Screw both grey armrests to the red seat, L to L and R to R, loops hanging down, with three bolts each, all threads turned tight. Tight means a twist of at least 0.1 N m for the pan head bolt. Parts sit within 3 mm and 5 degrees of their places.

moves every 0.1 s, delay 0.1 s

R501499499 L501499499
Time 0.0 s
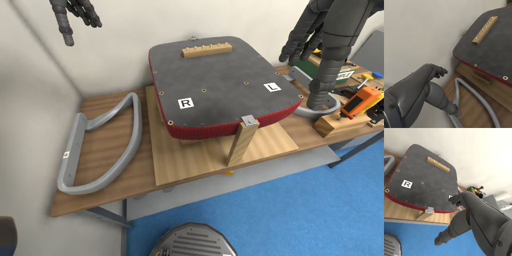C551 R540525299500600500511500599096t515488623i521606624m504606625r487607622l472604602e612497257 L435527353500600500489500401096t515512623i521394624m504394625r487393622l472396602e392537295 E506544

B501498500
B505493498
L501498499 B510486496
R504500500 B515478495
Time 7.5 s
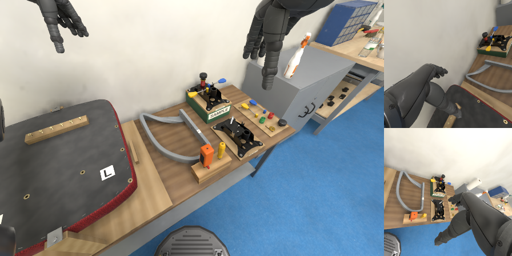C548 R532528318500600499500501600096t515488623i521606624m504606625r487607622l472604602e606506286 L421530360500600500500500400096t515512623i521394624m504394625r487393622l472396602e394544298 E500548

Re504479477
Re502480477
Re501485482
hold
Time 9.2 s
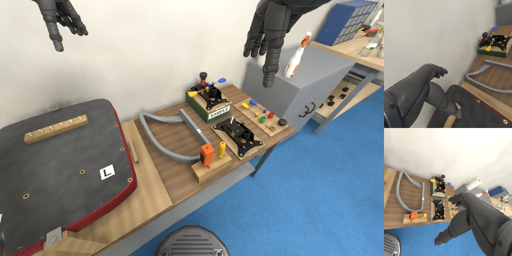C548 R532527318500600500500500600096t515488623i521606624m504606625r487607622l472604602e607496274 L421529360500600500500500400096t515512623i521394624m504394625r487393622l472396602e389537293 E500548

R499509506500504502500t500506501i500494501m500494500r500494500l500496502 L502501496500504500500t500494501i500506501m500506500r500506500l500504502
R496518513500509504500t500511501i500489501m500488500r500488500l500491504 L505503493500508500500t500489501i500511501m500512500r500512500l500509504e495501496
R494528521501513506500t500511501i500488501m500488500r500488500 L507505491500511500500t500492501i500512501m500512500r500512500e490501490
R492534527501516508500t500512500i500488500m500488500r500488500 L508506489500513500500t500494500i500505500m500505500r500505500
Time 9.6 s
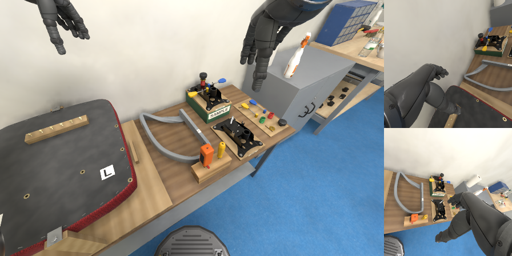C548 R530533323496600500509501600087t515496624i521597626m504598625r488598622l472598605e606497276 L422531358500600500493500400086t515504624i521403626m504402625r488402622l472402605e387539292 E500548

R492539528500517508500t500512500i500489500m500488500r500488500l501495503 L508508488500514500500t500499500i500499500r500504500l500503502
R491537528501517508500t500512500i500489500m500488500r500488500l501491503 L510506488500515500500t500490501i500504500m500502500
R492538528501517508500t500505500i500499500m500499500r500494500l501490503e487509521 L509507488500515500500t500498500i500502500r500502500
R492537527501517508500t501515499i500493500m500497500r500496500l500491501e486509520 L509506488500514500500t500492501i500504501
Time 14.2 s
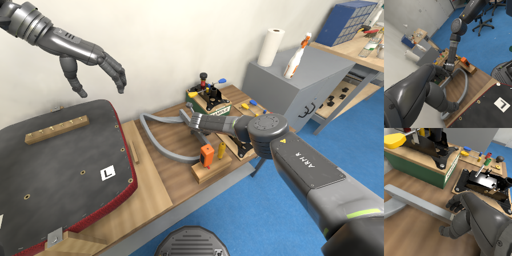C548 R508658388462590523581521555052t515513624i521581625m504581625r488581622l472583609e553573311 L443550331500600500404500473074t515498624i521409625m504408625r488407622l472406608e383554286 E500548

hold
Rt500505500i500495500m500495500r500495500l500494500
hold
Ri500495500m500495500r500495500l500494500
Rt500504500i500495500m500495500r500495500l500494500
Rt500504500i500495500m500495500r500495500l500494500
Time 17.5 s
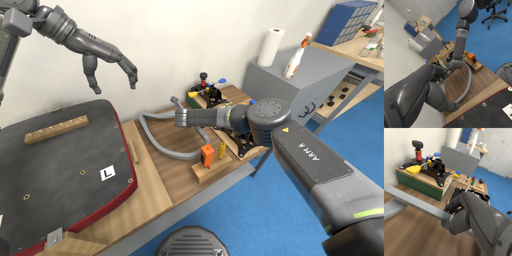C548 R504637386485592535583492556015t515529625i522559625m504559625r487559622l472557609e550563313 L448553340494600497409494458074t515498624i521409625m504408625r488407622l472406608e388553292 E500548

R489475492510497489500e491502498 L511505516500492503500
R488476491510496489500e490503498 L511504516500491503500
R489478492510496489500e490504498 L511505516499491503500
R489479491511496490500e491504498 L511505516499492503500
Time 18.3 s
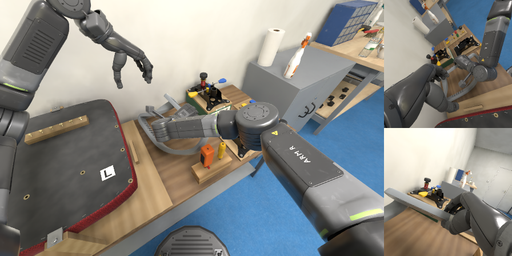C548 R494618380509579561566450555015t515528625i522558625m504559625r487559622l472557609e543565312 L456559355486599492424484437074t515498624i521409625m504408625r488407622l472406608e399550301 E500548

R490478486512494492500e497505499 L511505516500491503500
R491478485513494493500t505534486i498486494m500494497r501496499l500498500e500505499 L511505516500491503500
R491478485513493494500e502506499 L511505515499492503500
R492478486513493494500e502505499 L511504515499492503500
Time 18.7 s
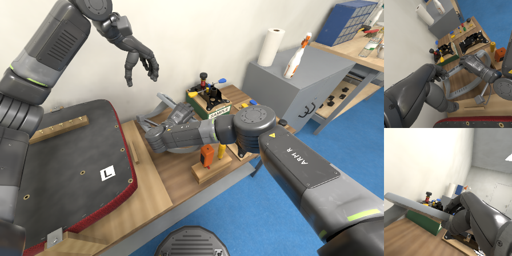C548 R490609375514566574554432550015t514527625i522557625m504559625r487559622l473558609e542566311 L460561362483598490433481428074t515498624i521409625m504408625r488407622l472406608e405549305 E500548

R492478485513493494500t507535486i499488496l499496499e503505499 L511505516500492504500
R492478485513493494500m500495498e502503500 L511505516500492504500
R492478485513493495500e502503500 L510505516500492503500
R492478485513493495500i500490495l498495499e502505499 L510504516500492503500
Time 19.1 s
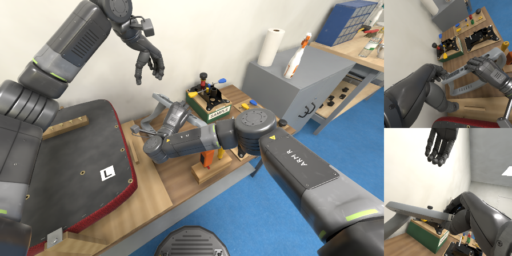C548 R486600370512550586540419542015t513527625i520556625m504558624r488559622l473559610e543568311 L464564370479597486443476421074t515498624i521409625m504408625r488407622l472406608e412547308 E500548

R492478485513493495500t509536485e502505499 L511505516500491503500
R493480487512494495500e502503500 L510504513500492503500
R495484490510496497500i500491496m500497498e501502500 L508503510500494502500
R497489493507497499500l498495499 L505501506500497502500
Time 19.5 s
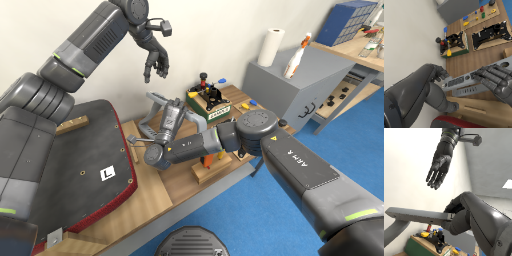C548 R482592365507534594528409531016t513526625i521555624m504557624r488559622l473559610e544569311 L468566377477596482454473415074t515498624i521409625m504408625r488407622l472406608e421545312 E500548

Rl497496499 L502500502500499501500
Ri499490496m501496499 L501499499
Rt509536485
Rr500497499
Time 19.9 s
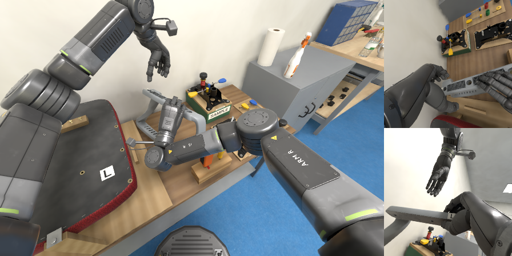C548 R481589363506530595525407527016t514527625i521556624m504558624r488558622l472559610e544569311 L469567379477595481457472414074t515498624i521409625m504408625r488407622l472406608e423544312 E500548

hold
R501497498502500502500
hold
hold
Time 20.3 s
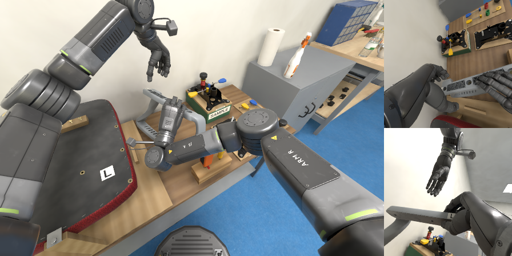C548 R481589364506529595525407527015t514527625i521556625m505558625r488559622l472559610e544569311 L469567379477595481457473414074t515498624i521409625m504408625r488407622l472406608e423544312 E500548

hold
R501497499502499502500 L500502500499501499500
R500497499504498502500e504507498 L499506502497502498500
R500497500505496501500t509536485m500497498 L498509504495503497500
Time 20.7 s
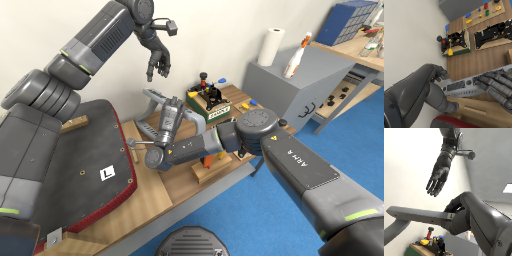C548 R481589364505529596525407527015t514527625i521556625m505558625r488559622l472559610e544569311 L469567379477595481456472414074t515498624i521409625m504408625r488407622l472406608e423544312 E500548

R500497500506495501500e507506499 L497510505494504496500
R500496500506495501500e507506499 L497511506494505495500
R499497499505496501500l498495499e506508498 L497512506494505496500
R499497499505495501500 L497512505494504496500
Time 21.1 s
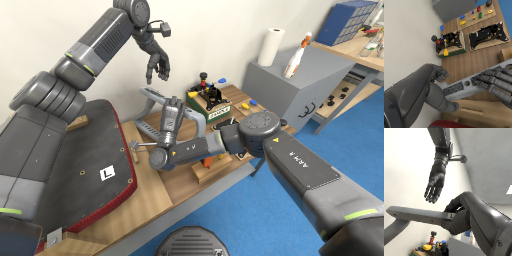C548 R480589364499523597523405522016t514527625i521556625m505558624r488559622l472559610e547571311 L467572381481595474450468420074t515498624i521409625m504408625r488407622l472406608e426545313 E500548

R499497500506495501500e506506498 L497511504494504496500
R500496500506496501500t509536485m500497499 L497509504495503497500
R501497499504498501500l497496499e504509497 L499506503496503498500
hold
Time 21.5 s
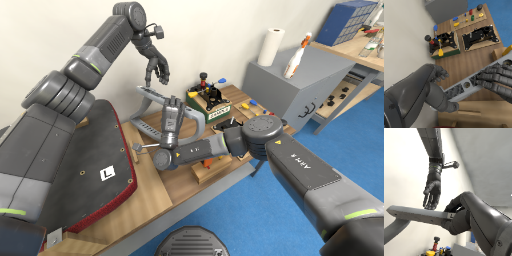C548 R479588365493517598520404518016t515527625i521557625m505558624r488558622l472559610e549573310 L466578384485593466443464426074t515498624i521409625m504408625r488407622l472406608e431545314 E500548

R501497498502499502500
hold
Rl498496499 L500499498
hold
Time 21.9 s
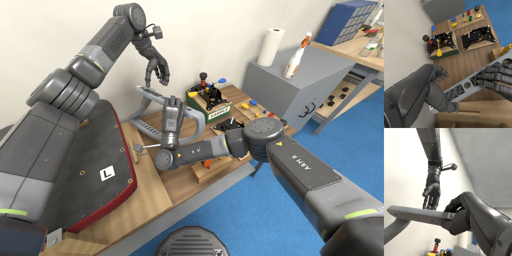C548 R478588365492516598519403517015t515527625i521557625m504558625r488558622l471558610e550575310 L465578384485592465442463427074t515498624i521409625m504408625r488407622l472406608e433544314 E500548

hold
hold
Rl499496499
hold
L501498497
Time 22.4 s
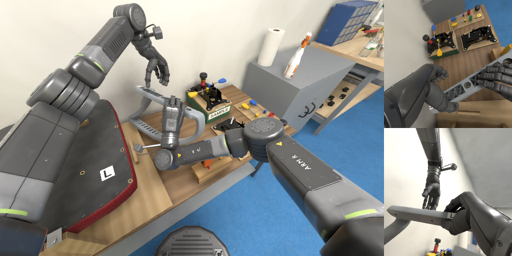C548 R478588365492516598519403517016t515527625i521557625m504558625r488558622l472559610e550575310 L465579384485592465442463427074t515498624i521409625m504408625r488407622l472406608e433544314 E500548

R501497497i500490496 L501498496
hold
R502497498
Rl498495499
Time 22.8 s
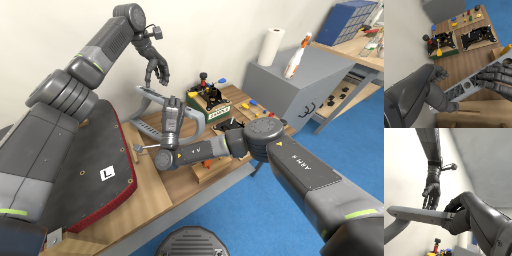C548 R478588364492516598519403517016t515527625i521557625m504558625r488558622l472559610e550575310 L465578384485592465442463427074t515498624i521409625m504408625r488407622l472406608e432545314 E500548

hold
L501504496
Rl499496499 L500513493499500501500
L498519491498500502500
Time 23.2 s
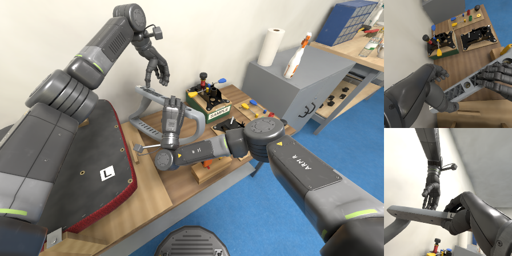C548 R478588364492516598519403518016t516527625i522557625m504558625r488558622l472558610e550575310 L465579384485592465442463427074t515498624i521409625m504408625r488407622l472406608e432545314 E500548

L498519491498500502500
L498515492
L499512492
Rl499495499 L499508494
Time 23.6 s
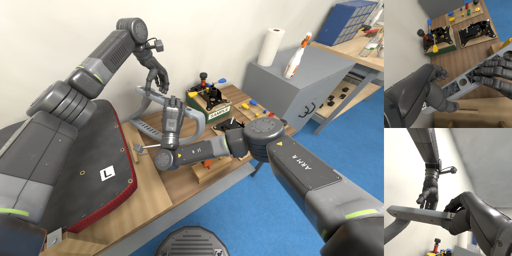C548 R479588364492516598519403518016t516527625i522557625m504558625r488558622l472559610e551575310 L464587381483591463443460428074t515498624i521409625m504408625r488407622l472406608e428551313 E500548

L500503496
hold
hold
hold
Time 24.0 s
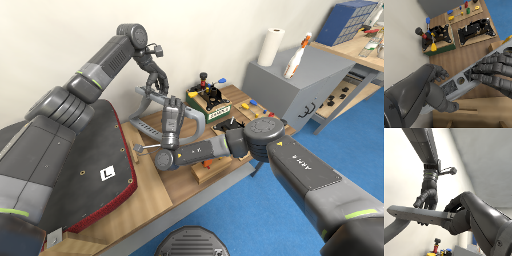C548 R479588364492516598519403517016t516527625i522557625m504558625r488558622l472558610e551575310 L464590380483591463443460428074t515498624i521409625m504408625r488407622l472406608e426554313 E500548

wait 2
L501498499
hold
L501499499
hold
Ri499491497
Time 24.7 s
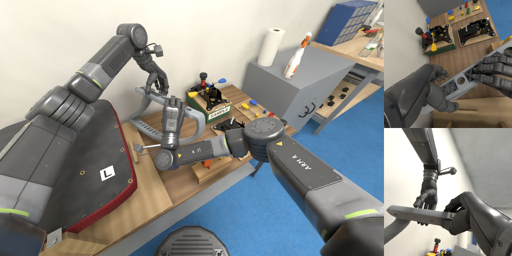C548 R479588365492516598519403517016t516527625i522557625m504558625r488558622l472558610e551575310 L464590380483591463443460428074t515498624i521409625m504408625r488407622l472406608e426553313 E500548

Lt500497500i500503500m500503500r500503500l501502501
Lt500495500i500505500m500505500r500505500l501504501
Ri499490496m500498499 Lm500505500r500505500
Rl499495498 Lt500495500i500505500m500505500r500505500l500505501
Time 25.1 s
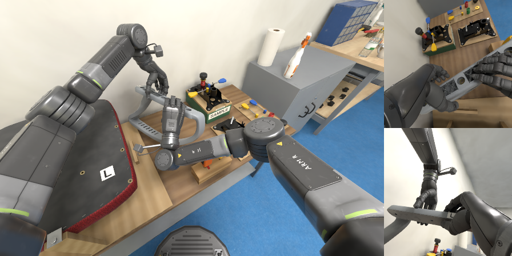C548 R479588364492516598519403517016t516527625i521557625m504558625r488558622l472558610e551575310 L464590380483591463443460428068t515495624i521412625m504411625r488411622l473410609e426553313 E500548

Lt500496500i500505500m500505500r500505500l500507501
Rt507536485 Lt500496500i500505500m500505500r500505500
Lt500496500i500505500m500505500r500505500l500505500
Lt500496500i500505500m500505500r500505500l500503500
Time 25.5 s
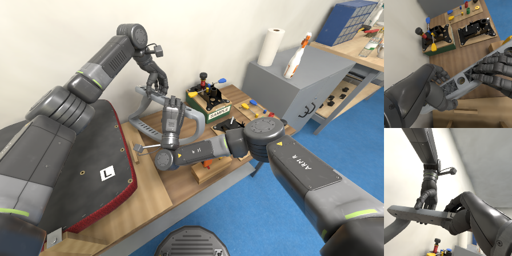C548 R479588364492516598519403517016t516527625i521557625m504558625r488558622l472558609e551575310 L464590380483591463443460428057t515490624i521418625m504417625r488417622l473417610e426553313 E500548

Lt500496500i500505500m500505500r500505500l500503500
Rl499494498 Lt500496500i500505500m500505500r500505500l500504500
Lt500496500i500505500m500505500r500505500
Lt500501500i501500500m500505500r500505500l500503500
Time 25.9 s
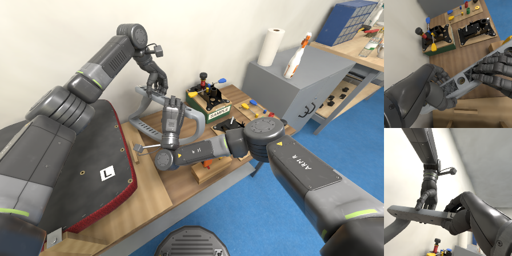C548 R478588364492516598519403517016t515527625i521557625m504558625r488558622l472558609e551575310 L464590380483591463443460428048t515486624i521423626m504423625r488423622l473421610e426553313 E500548

Rr500498500 Lt501489499i500505499m500502499r500505500l500505500
Lt502475495i500511498m500504498r500502500
Lt503465491i499517497m500507498r500504499
Rr500497499 Lm500508498r500505499l500501500
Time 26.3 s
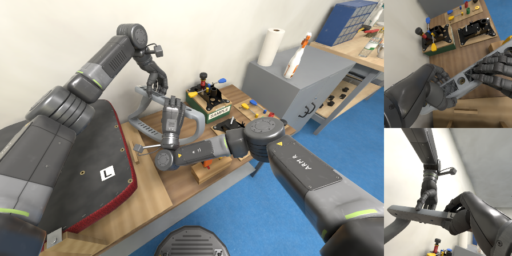C548 R479588364491516598519403517016t516527625i521557625m504558625r488558622l472558609e551575310 L464590380483591463443460428045t515484624i521424625m504424625r488424622l473426610e426553313 E500548

Lt502467491i499519496m500510498
Rl500495499
R501497498501501502500
hold
R501498499500500501500t505527491i499493498m500498500l500496499
Rt502510498i500498499m500499500r500499500l500499499
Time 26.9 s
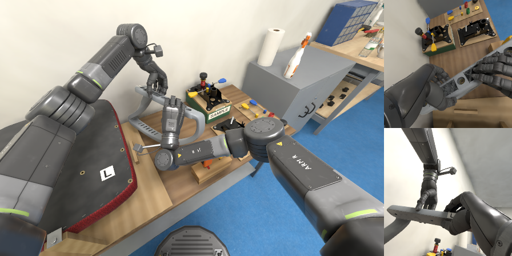C548 R478588364492516598520404518016t516527625i521557625m504558625r487558622l472558610e550575310 L464590380483591463443460428044t515484624i521425625m504424625r487424622l473425610e426553313 E500548

Rt500499500i500501500m500501500r500501500l500501500e500506498
Rt500499500i500501500r500502500l500501500
Rt501499500i500503500m500503500r500502500l500502500
R501499498501501500500t501500499i500503500m500503500r500503500
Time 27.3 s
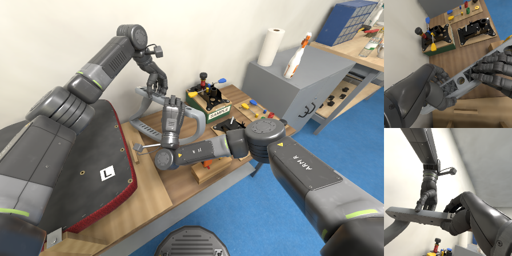C548 R478588365491517598520404518020t515523625i521558625m504559625r487559622l473560610e551576309 L463590380483591463443460428044t515484624i521425625m504424625r487424622l473426610e426554313 E500548

Rt501498499i500507500m500506500r500507500l500504500
R501500498t501494499i500512500m500511500r500511499l499516499
Rt500489499i500517500m500516500r500515499l499518500
Rt500487500i500518500m500518500r500518500l500516500
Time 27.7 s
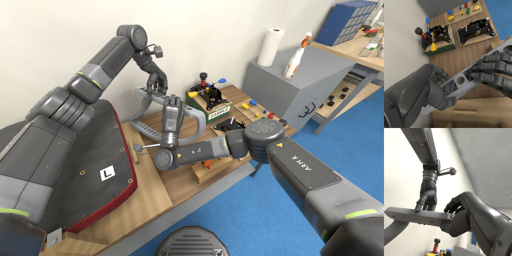C548 R478588365492516598520403517029t515521624i521565625m504565625r487566622l472565610e551576309 L464590380483591463443460428044t515483624i521424625m504424625r487424622l473426610e426554313 E500548

Rt500491500i500514500m500514500r500515500l500513500
Rt500496500
hold
hold
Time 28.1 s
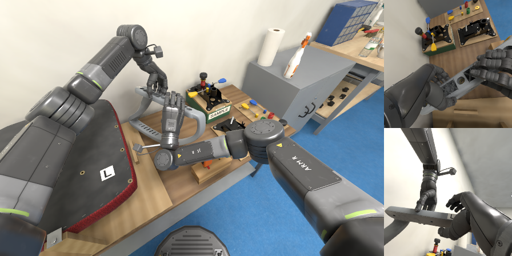C548 R478588364492516598520403517060t515509624i521584625m504584625r487584622l472585609e551576309 L464590380483591463443460428044t515483624i521424626m504424626r487424622l473426610e426554313 E500548

hold
hold
Re502506498
hold
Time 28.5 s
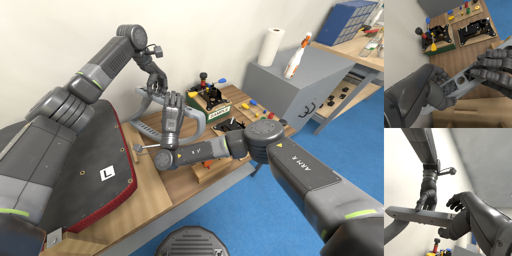C548 R478588364492516598520404517061t515509624i521584625m504584625r487585622l472586609e551576309 L464590380483591463443460428044t515483624i521424626m504424626r487424622l473426610e426554313 E500548

R502498497e504509496
R502496486e508515493
R503495473e511521490
R504494467e511524489
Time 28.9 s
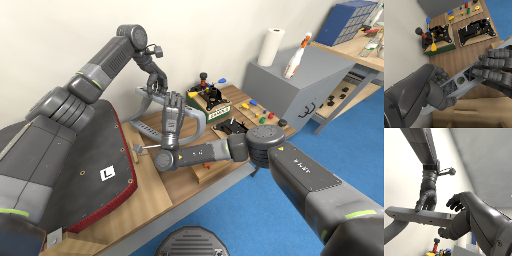C548 R479588362492516598520404517061t515509624i521584625m504584625r487585622l472586609e553581307 L464590380483591463443460428044t515483624i521424626m504424626r487424622l473426610e426554313 E500548

R505494469e510523488
R503496480e505515492
hold
hold
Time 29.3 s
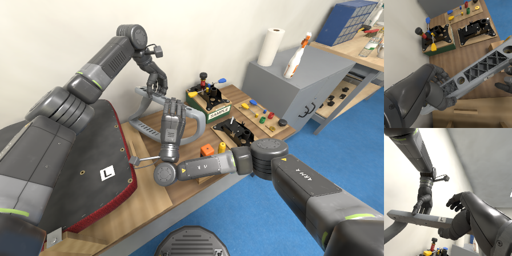C548 R480586351492516598520404517061t515509624i521584625m504584625r487585622l472586609e556589303 L463590380483591463443460428044t515483624i521424626m504424626r487424622l473426610e426554313 E500548

hold
hold
hold
R504492497497497498500e511501499
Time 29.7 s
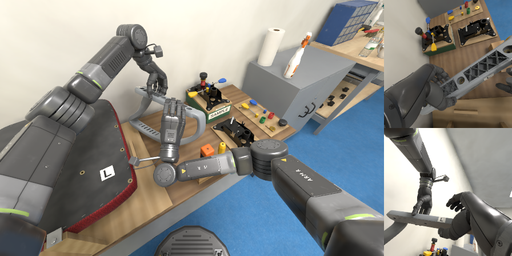C548 R480586351492516598520403517061t515509624i521584625m504584625r487585622l472586609e556589303 L464590380483591463443460428044t515483624i521424626m504424626r487424622l473426610e426554313 E500548

R507484496493495496500e521500499
R510478494490493493500
R511474493488491491500
R511471493487490491500
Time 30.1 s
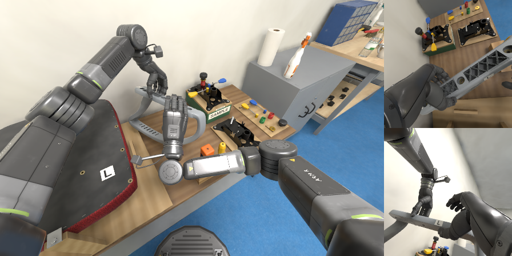C548 R482581350488526596513405527061t515509624i521584625m504584625r487585622l472586609e563588303 L464590380483591463443460428044t515483624i521424626m504424626r487424622l473426610e426554313 E500548

R511471494487490491500 L500496497
R511471494487490491500e527471508 L494496491502503499500t501467491r501506498
R511472493487490491500e525468507 L488495484505507498500
R511473493487490491500e525467505 L480495476508510497500e457512483
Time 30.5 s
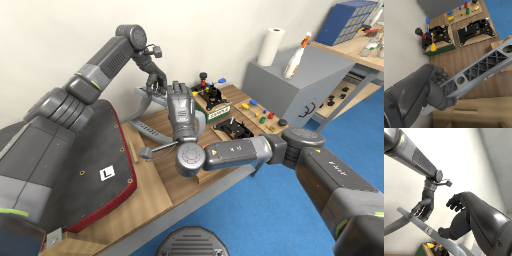C548 R485570348479546586495411546061t515509624i521584625m504584625r487585622l472586609e575578306 L462590379483592464441462429044t515483624i521424626m504424625r487424622l473426610e423555312 E500548

R514474493486490491500 L477495470509512496500
R523476492486490490500 L477496465509513495500
R533478491486490490500 L480497463509512495500r500505499l500501500
R543481491486490491500e553464479 L484499462509511496500
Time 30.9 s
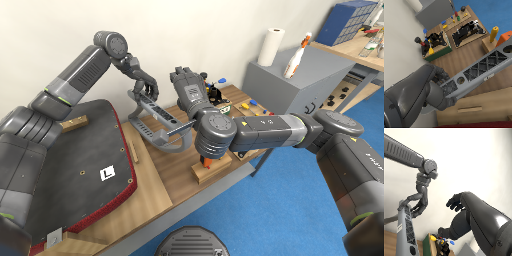C548 R492561345475565572475424560061t515509624i521584625m504584625r487585622l472586609e587564307 L454590368484596479428474435044t515483624i521424626m504424626r488424621l473426610e404562302 E500548

R549482490486490491500e557464470 L488501462508511496500
R551483489486490491500e556468462 L490501462508511496500
R550484489486490491500e550473458 L488502462507510496500
R550484490486490490500e542476458 L485505463506509496500
